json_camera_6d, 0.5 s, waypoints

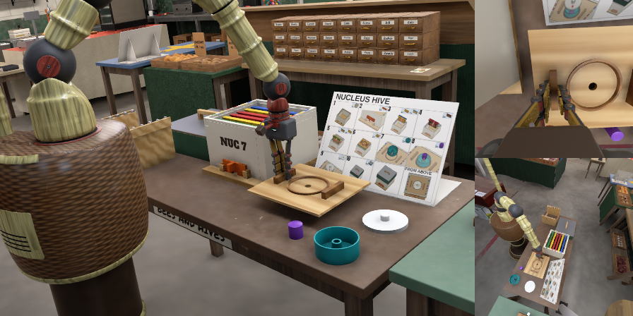R 148 47 1553, 12 93 35, 68 18 -71, 14. Base. Camera 676, -12 -93 -35
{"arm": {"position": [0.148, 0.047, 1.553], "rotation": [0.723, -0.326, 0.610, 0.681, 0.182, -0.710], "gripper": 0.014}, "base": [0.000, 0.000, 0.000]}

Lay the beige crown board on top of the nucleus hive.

{"arm": {"position": [0.121, -0.136, 1.499], "rotation": [0.722, -0.322, 0.613, 0.681, 0.175, -0.711], "gripper": 0.000}, "base": [0.000, 0.000, 0.000]}
